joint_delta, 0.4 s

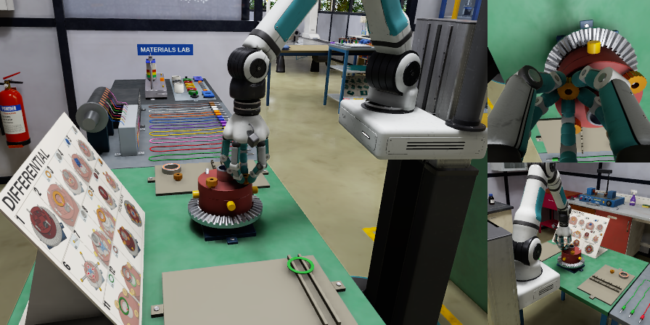R joints -28 24 113 0 44 79, 486 232 141, 0 0 -100, 63 -78 0, 22, tips 0 -19 147, 18 -5 147, 11 15 146, -12 15 146, -19 -6 147. Torso joints 693. Base. Camera 565 1079 513, -8 -92 -37, -100 8 2

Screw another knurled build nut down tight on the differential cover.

R501501500501500982485t500506498i490504495m494495496r504495497l510499495 B500500500
